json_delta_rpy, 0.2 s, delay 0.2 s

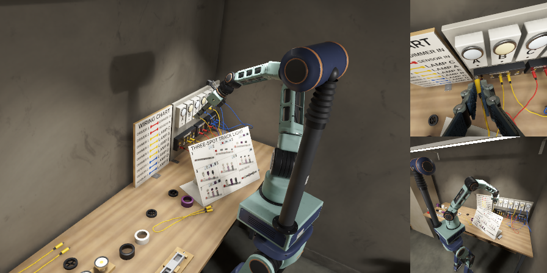R 638 -173 318, 55 20 -81, 34 -94 -1, 11. Base. Camera -379 1001 1036, 55 -68 -48, -74 -67 10

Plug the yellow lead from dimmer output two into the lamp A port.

{"arm": {"position": {"x": 12.9, "y": 1.5, "z": -1.5}, "rotation": {"roll": -0.1, "pitch": 0.0, "yaw": -0.6}, "grip": 0.04}}
